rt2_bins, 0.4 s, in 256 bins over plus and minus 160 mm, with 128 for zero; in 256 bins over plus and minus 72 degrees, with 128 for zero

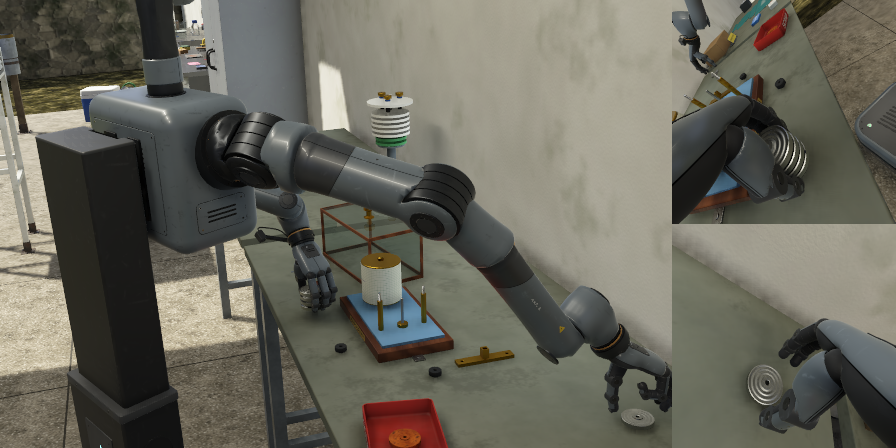R 538 -643 46, 2 -2 -100, 77 -63 2, 68, tips 17 4 124, 27 89 125, 6 89 125, -13 40 67. L 432 120 39, -1 -3 -100, 20 98 -3, 49, tips 16 -13 124, 26 -78 124, 6 -79 125, -15 -72 121. Base. Camera -629 -1216 837, 61 71 -34, 74 -67 -6

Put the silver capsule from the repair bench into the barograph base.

0 128 129 127 128 128 128 74 128 128 128 128 128 128 128 128 128 128 128 128 128 128 128 128 128 128 165 128 128 128 128 128 128 128 128 128 128 128 128 128 128 128
